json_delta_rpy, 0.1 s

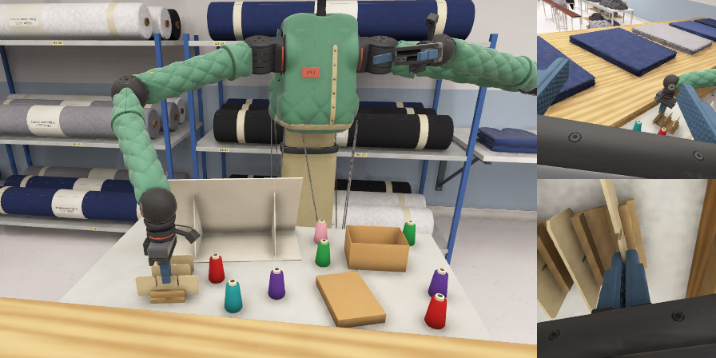R 815 -488 69, 0 0 -100, 100 3 0, 2. L 671 107 612, 64 -76 -7, -76 -64 -10, 110. Base. Camera 1626 -235 653, -93 2 -36, 2 100 0

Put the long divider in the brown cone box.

{"right": {"position": {"x": 0.1, "y": -0.1, "z": 17.9}, "grip": 0.00}}
